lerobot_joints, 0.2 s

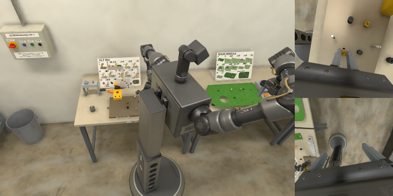R joints -23 147 57 110 -84 53 153, 408 -284 652, 0 0 -100, 0 -100 0, 110. L joints 33 77 -120 127 -34 -46 -75, -7 448 77, -33 9 -94, 28 96 0, 19. Torso joints 914. Base. Camera -437 -650 1341, 29 64 -71, 92 -39 3
{"right_j1.pos": -23.1, "right_j2.pos": 146.8, "right_j3.pos": 57.2, "right_j4.pos": 109.8, "right_j5.pos": -83.8, "right_j6.pos": 52.8, "right_j7.pos": 153.0, "right_grip.pos": 100, "left_j1.pos": 32.7, "left_j2.pos": 76.9, "left_j3.pos": -120.4, "left_j4.pos": 127.0, "left_j5.pos": -33.9, "left_j6.pos": -46.3, "left_j7.pos": -74.5, "left_grip.pos": 17, "t1.pos": 913.8, "forward.pos": 0.0, "left.pos": 0.0, "turn_left.pos": 0.0}

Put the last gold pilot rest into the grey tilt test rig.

{"right_j1.pos": -23.1, "right_j2.pos": 146.8, "right_j3.pos": 57.1, "right_j4.pos": 109.8, "right_j5.pos": -83.8, "right_j6.pos": 52.7, "right_j7.pos": 153.0, "right_grip.pos": 100, "left_j1.pos": 30.4, "left_j2.pos": 76.0, "left_j3.pos": -120.6, "left_j4.pos": 124.0, "left_j5.pos": -29.4, "left_j6.pos": -45.3, "left_j7.pos": -77.9, "left_grip.pos": 10, "t1.pos": 913.8, "forward.pos": 0.0, "left.pos": 0.1, "turn_left.pos": 0.0}
